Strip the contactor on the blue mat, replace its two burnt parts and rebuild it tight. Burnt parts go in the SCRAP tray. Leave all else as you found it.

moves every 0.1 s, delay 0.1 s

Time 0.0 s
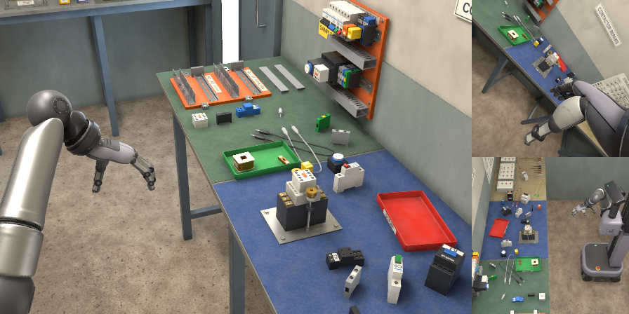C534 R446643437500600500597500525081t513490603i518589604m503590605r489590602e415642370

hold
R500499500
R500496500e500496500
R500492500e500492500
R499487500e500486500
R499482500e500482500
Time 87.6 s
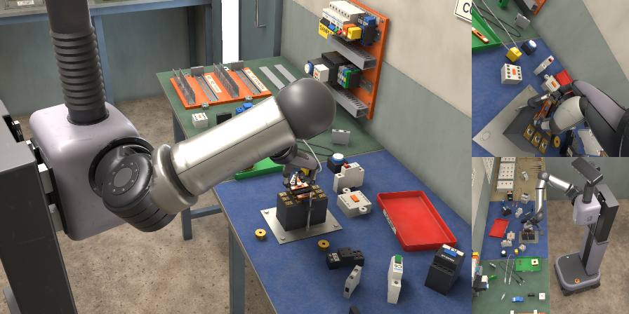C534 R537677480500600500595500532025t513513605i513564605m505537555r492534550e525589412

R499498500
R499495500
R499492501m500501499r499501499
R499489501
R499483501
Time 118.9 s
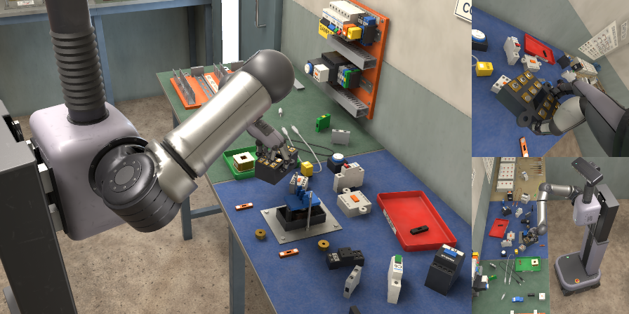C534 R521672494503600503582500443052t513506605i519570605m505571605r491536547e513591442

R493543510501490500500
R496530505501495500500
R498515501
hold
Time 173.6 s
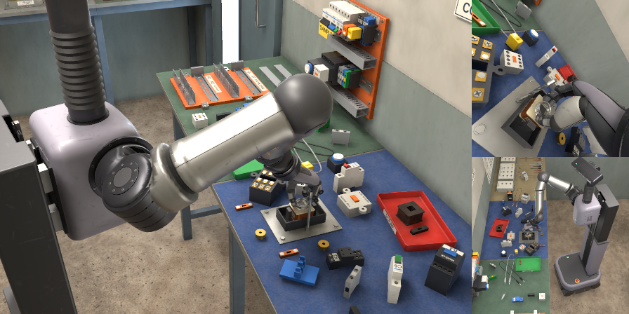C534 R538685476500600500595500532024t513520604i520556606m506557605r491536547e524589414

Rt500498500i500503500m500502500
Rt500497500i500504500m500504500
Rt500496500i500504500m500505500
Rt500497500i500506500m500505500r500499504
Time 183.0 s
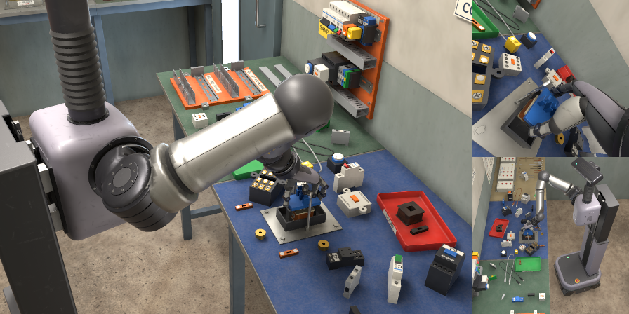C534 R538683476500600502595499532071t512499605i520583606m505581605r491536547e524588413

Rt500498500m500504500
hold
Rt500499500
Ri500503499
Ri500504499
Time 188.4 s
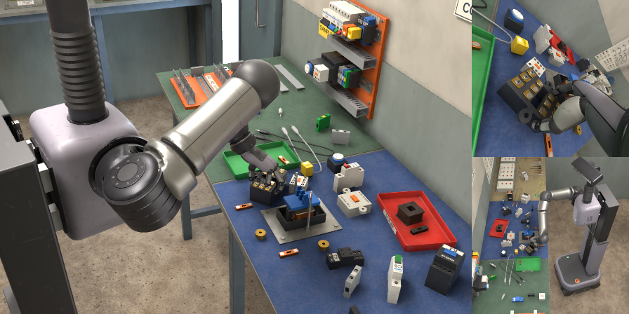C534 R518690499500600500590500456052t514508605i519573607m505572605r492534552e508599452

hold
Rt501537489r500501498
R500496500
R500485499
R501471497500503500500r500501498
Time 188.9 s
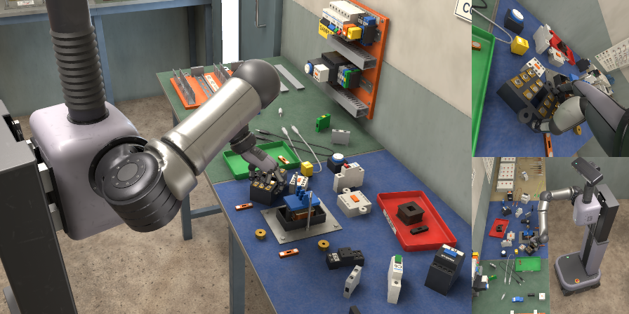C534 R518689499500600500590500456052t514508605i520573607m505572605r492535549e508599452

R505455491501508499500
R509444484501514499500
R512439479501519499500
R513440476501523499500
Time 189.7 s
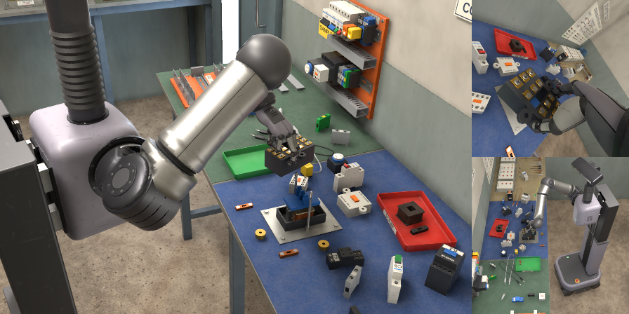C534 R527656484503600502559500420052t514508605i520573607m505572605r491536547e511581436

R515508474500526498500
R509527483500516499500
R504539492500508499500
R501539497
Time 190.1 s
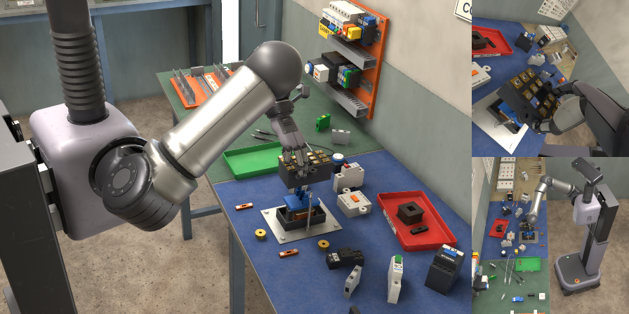C534 R532660475505600502533500406052t514508605i520573607m505572605r491536547e514582431

R499526499
hold
hold
hold
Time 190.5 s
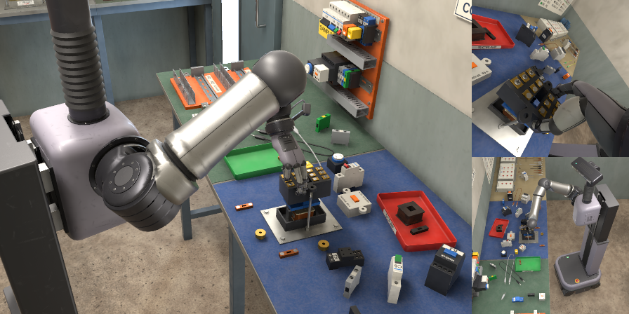C534 R533669474505600502531500405052t514508605i520573607m505572605r491536547e517587433

hold
R499499501499499500500
R498499501498498501500
R497499500497496502500
R497499500497497502500
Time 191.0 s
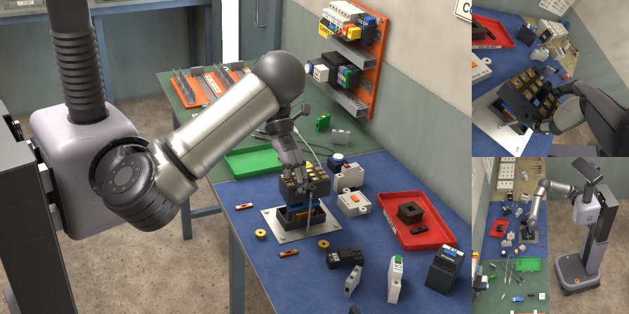C534 R533669474505600501532499405052t514508605i520573607m505572605r491536547e517587434

hold
hold
hold
hold
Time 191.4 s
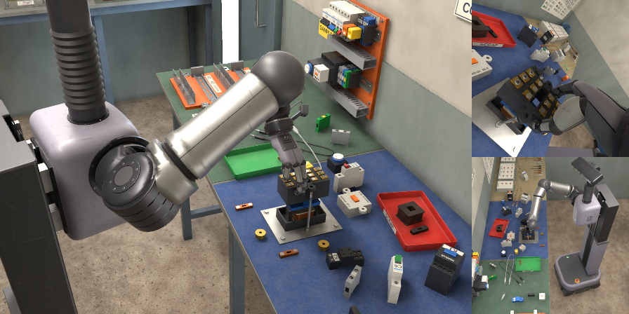C534 R532669474503600498535497406052t514508605i520573607m505572605r491536547e516588434

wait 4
R499500500500499499500
R499502500
R499504500
R499505500
R499505500
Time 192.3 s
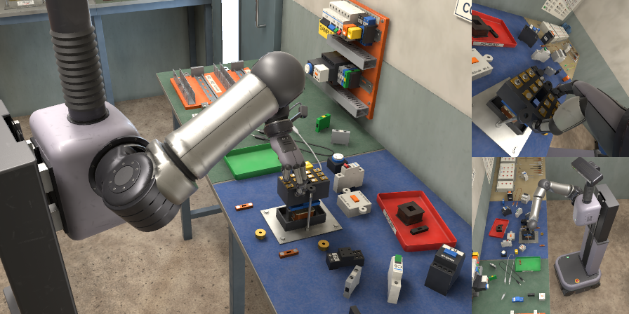C534 R532671474503600498536497407052t514508605i520573607m505572605r491536547e516588435

R499505500
R499506500
R499506500t500537490
R499506500
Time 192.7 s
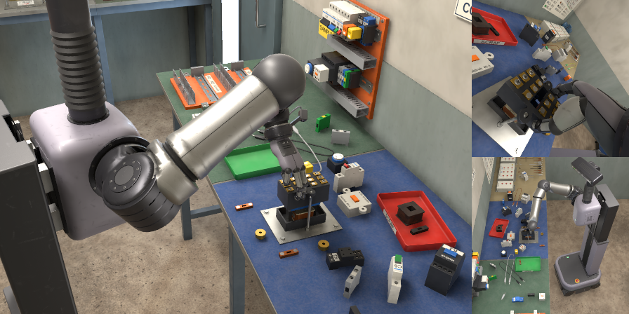C534 R532673474503600498536497407052t514508605i520573607m505572605r491536547e517589435

R498505500
R498505500
R498505500
R498506500
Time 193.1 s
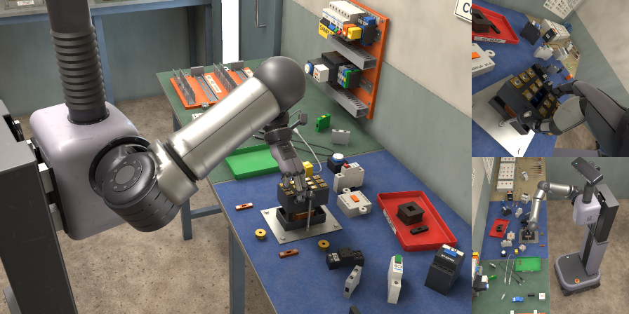C534 R532676474503600498536497407052t513508605i520573607m505572605r491536547e517591436

R498506500
R499506500
R499506500
R498506500
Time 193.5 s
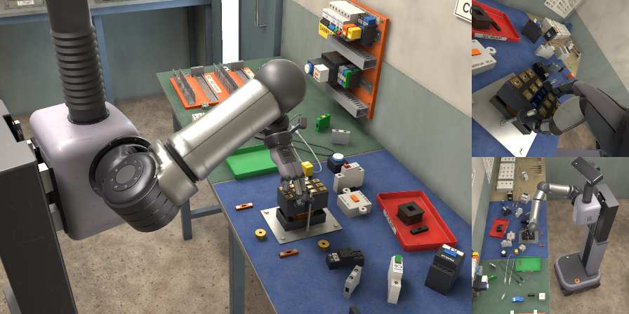C534 R532678474503600498536497407052t513508605i520573607m505572605r491536547e518592437

R498505500
R499505500
R499505500
R498506500
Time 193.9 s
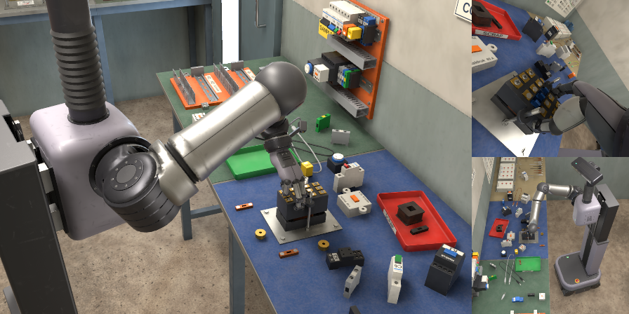C534 R532681474503600498536497407052t513508605i520573607m505572605r491536547e518593438

R498506500
hold
hold
R499499500
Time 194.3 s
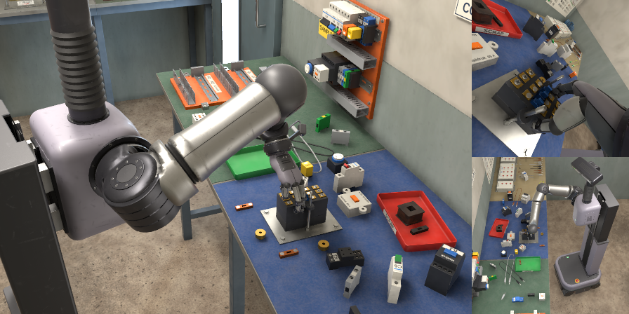C534 R532682474503600498536497407052t513508605i520573607m505572605r491536547e518595438

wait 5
Rt500525495i500492500m499482496
Rt500506500i500498500m500495500
Rt500499500i500501500m500501500
Rt500498500i500503500m500502500
Rt500498500i500504501m500503500
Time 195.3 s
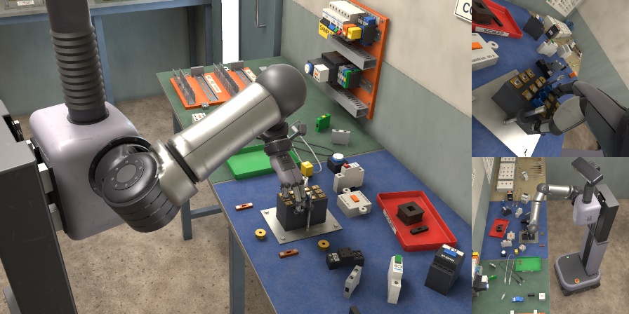C534 R532682474503600498536497407056t513506605i520575607m505574605r491536547e518595438

Rt500495500i500506500m500505500r500500501
Rt500491500i500508499m500507500r500499504
Rt499494500m500503500r500499504
Ri500502499r500499505
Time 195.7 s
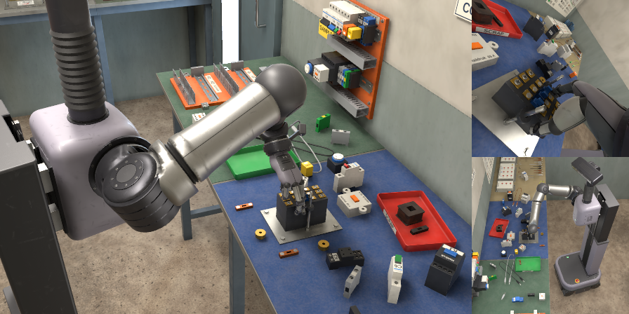C534 R532682474504600498536497407070t513499605i520583606m505580605r492535549e518595438

Rt500501500i500499499r500499504
Rt500501500i500499499r500499504
Rt500501500i500501499
Ri501503498
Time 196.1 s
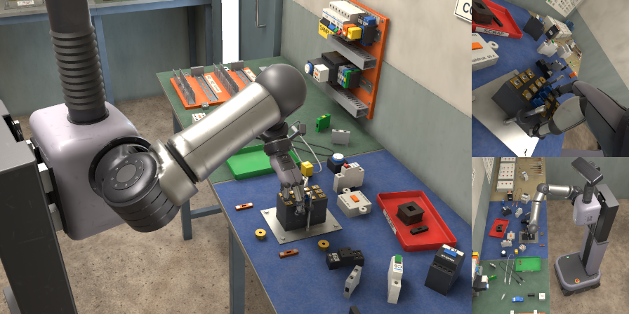C534 R532682474504600498536497407068t513499605i520579607m505580605r492534555e518595438

Ri501504497
R498497500i501504496
R498489500i500499497
R499479500i500498500
R499468500
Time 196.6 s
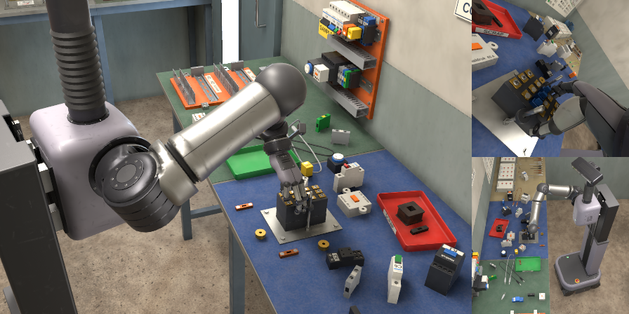C534 R532681474504600498536497407069t513499605i520581604m505580605r492534555e518594438

R499462500
R499465500
R499472500
R499484500
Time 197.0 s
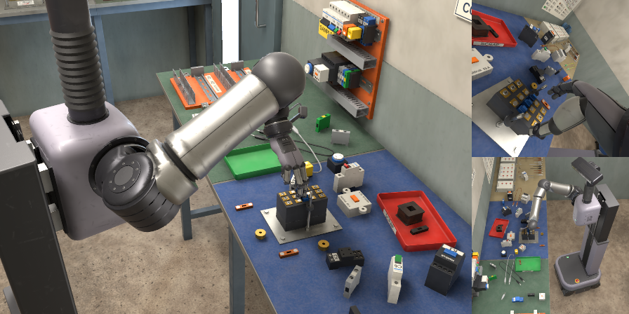C534 R532669474504600499536497407068t513499605i520579605m505580605r492534555e516587434

R499493500
hold
hold
hold
Rt500499500i499502500m500493499
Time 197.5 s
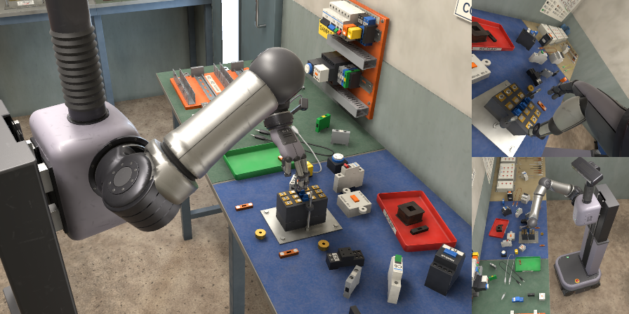C534 R532665474504600498536497407068t513499605i520579605m505580605r492534555e516586433

Rt500496500i496506500m499476491
Rt500492499i494508499m499462473
Rt500492498i494507498m500467461
Rt500495499m501482468
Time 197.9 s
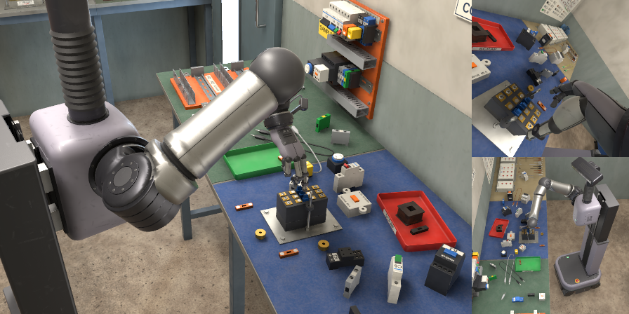C534 R532665474504600498536497407061t513493604i516587605m504547587r492534555e516586433

Rm501495484
Rm501499495
Rm500500498
hold
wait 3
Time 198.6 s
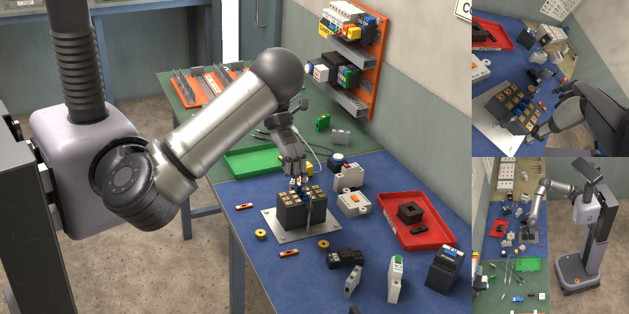C534 R532666474504600498536497407061t513490603i513589603m505537562r492534555e516586433

hold
R500497513500490500500t500505501i500488502
R500495526500479501500t500511501i500482502
R500496540500467501500t500513501i500484501
R501499548500461501500t500512500i500488500
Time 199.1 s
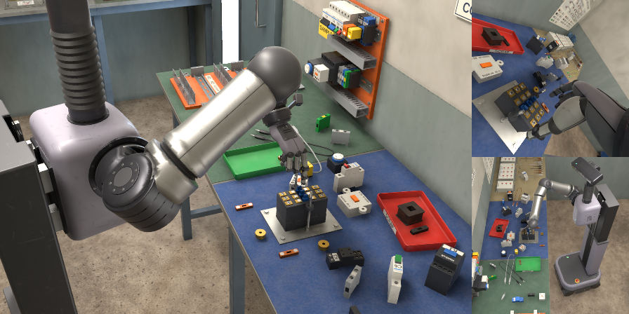C534 R532665480503600499550497413046t513497605i513575606m505537562r492534555e515586435

R501504553500457500500t500511500i500488500
R501510554500456500500t500512500i500488500
R501516555500455501500t500511500i500490500
R502520555500455501500t500510500
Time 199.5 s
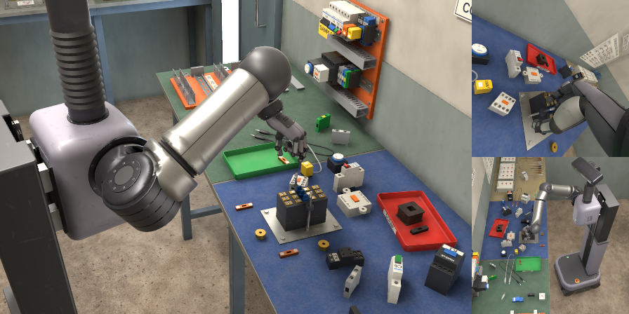C534 R533667499502600500587498451025t513511605i513561605m505537562r492534555e512589442

R502522555501455501500t500509500
R502524554501455500500t500507499i501490498m500500499
R501528553501456500500t500501500i500499500m500500501
R501533551500457500500t500507498i500494498m500500499
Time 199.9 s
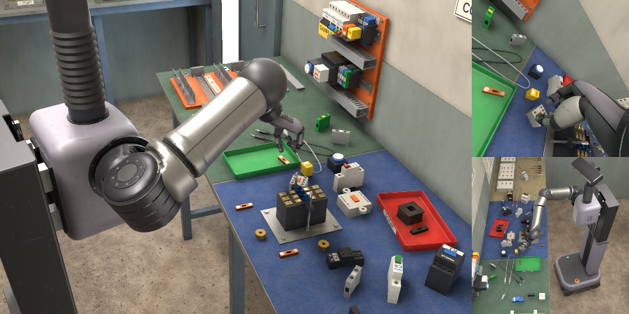C534 R534675519501600500600499504010t513522604i514553605m505537562r492534555e511596448

R501534546500462500500t499500500i499504500m500500501
R502530537500469500500
R501519523501481500500t500498501
R500509510501491500500i500502501
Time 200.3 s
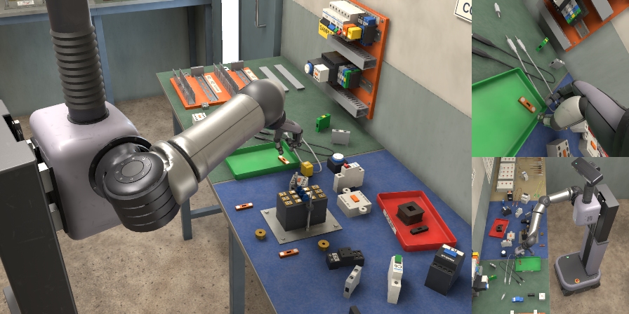C534 R535687534500600499588500547011t512523604i513555605m505537563r492534555e511609454

hold
hold
hold
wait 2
Rt500499500i499502500
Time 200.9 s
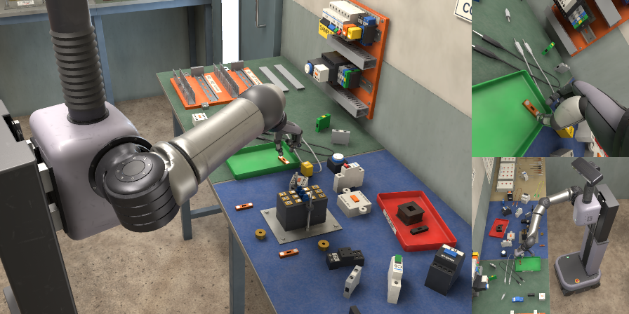C534 R535688536500600500586500551012t513522605i513556605m505537563r492534555e510612454

Rt500492501i499510501
Rt500481501i499521501
Rt500473499i500525499
Rt500475498i501522497
hold
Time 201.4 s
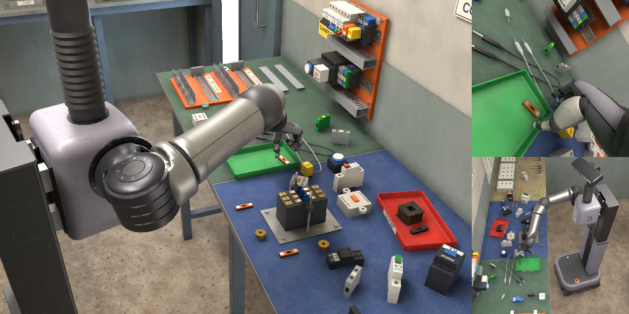C534 R535688536500600500586500551038t512505606i512576607m505537563r492534555e510612454

hold
hold
hold
hold
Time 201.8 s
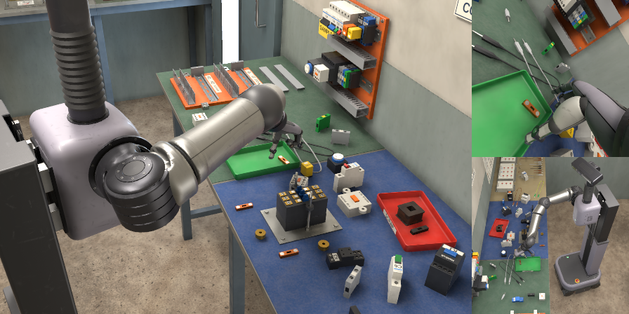C534 R535688536500600500586500551060t512490603i513589604m505537563r492534555e510612454

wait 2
R495500507t500508501i499492500
R492502513t501513497i500484492
R490506515500501500500t500515490i500484488
R492509512t500512487i501489488
R495508507t500510490i501491494
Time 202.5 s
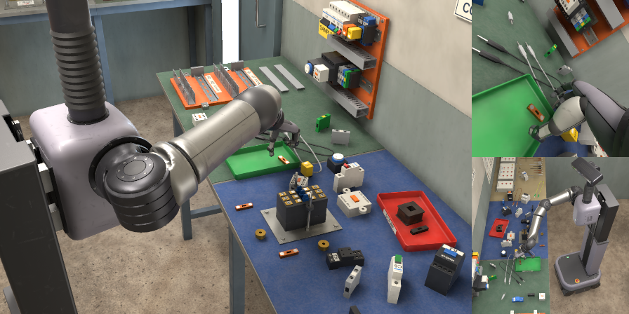C534 R533689539500600500586500551039t513503601i513572598m505537563r492534555e508615457

Rt501511495i501490498
Rt501510498i501488500
R499499500t501511499i500495500
Ri501495500
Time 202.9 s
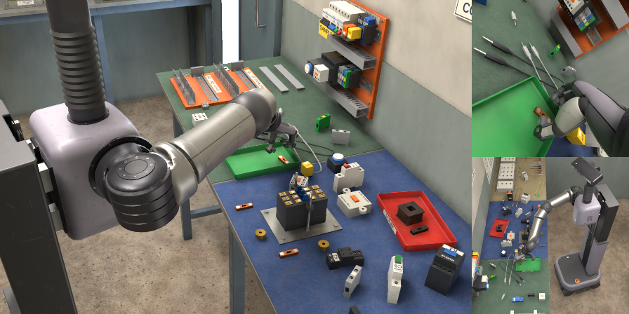C534 R532691541500600500587500550020t514516591i514560592m505537563r492534555e506618459

Rt500501499i501495498m500500499
Rt499495500i500498500
Rt501500500
R499500499t501503500
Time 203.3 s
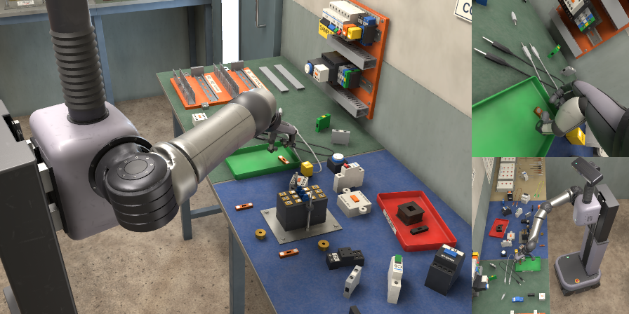C534 R532691541500600500587500550013t514520590i515555591m505536562r492534555e506618459

R499502499
R499504499t500506498i501492497m500500499r500500499
R499506500t499500500i500500499m500500501r500500501
R499506500i500502500m500500501
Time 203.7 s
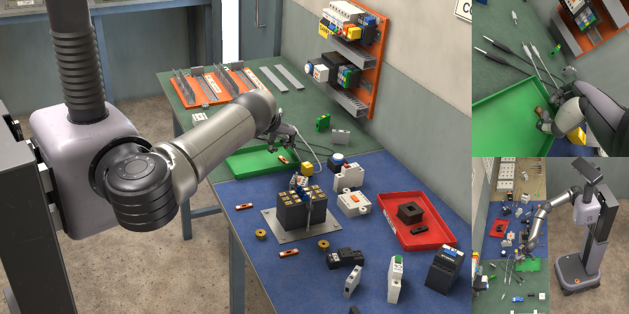C534 R532692541500600500587500550009t515524590i515554591m505536562r492534555e506618459

R500506500t500498501r500500501
R500506500
R499506500
R499506500
